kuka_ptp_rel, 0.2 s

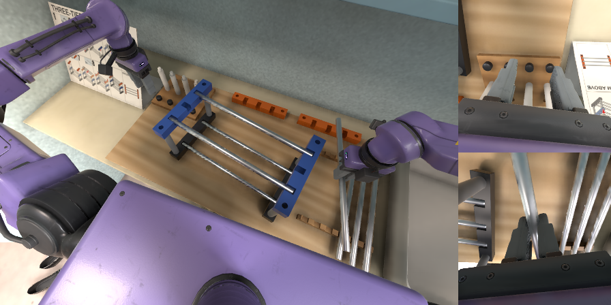R joints 148 51 28 133 89 72 30, 379 -224 142, 1 0 -100, 14 -99 0, 15. L joints 140 80 39 101 -49 -106 37, 461 458 174, 0 0 -100, 23 97 0, 49. Torso joints 738. Base. Head 20 64. Camera 108 21 633, 41 15 -90, 34 -94 0

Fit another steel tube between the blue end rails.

R: PTP_REL {A1 2.32, A2 -2.38, A3 6.03, A4 -2.17, A5 5.12, A6 5.03, A7 -9.67}
R: GRIP(0.0)
